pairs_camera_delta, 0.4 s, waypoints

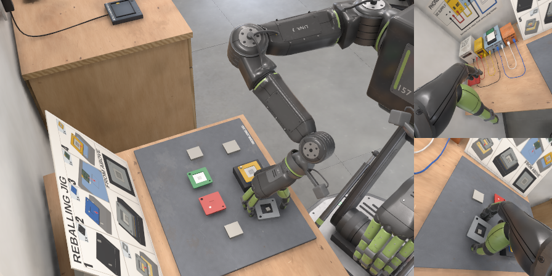R 151 177 1101, 3 67 74, -99 13 -8, 67, tips 15 6 125, 24 88 126, 6 88 125, -10 40 66, -21 39 60. L 302 170 745, 3 67 74, 78 -48 40, 96, tips 15 12 123, 21 -106 124, 4 -106 125, -13 -107 122, -28 -104 102. Camera 960, -3 -67 -74

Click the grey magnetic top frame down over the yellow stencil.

R: position x=+0 y=+0 z=+1 rotation rx=+0.0 ry=+0.1 rz=-0.1 grip=-28 thumb thumb_x=+0 thumb_y=+10 thumb_z=+0 index index_x=+0 index_y=-7 index_z=+0 middle middle_x=+0 middle_y=-7 middle_z=+0 ring ring_x=+0 ring_y=+0 ring_z=-1 little little_x=+0 little_y=+0 little_z=-1 | L: position x=+0 y=+0 z=+0
